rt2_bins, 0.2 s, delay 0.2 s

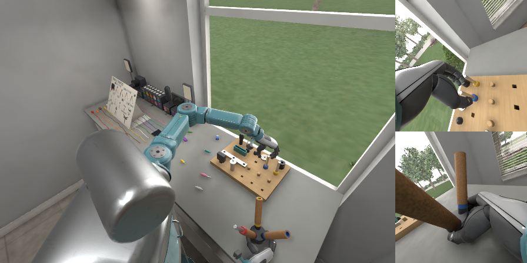R 458 156 17, -3 93 -37, 100 3 0, 60, tips 15 9 124, 23 85 126, 7 83 125. L 522 468 165, 2 3 -100, -100 -5 -2, 41, tips 15 -18 125, 24 -74 125, 6 -75 125. Base. Camera 286 -167 863, -11 75 -65, 99 9 -6

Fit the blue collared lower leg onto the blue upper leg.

0 128 128 128 128 128 128 136 128 128 128 128 128 128 128 128 128 133 135 123 125 129 142 145 128 128 128 128 128 128 128 128 128 128 128 128
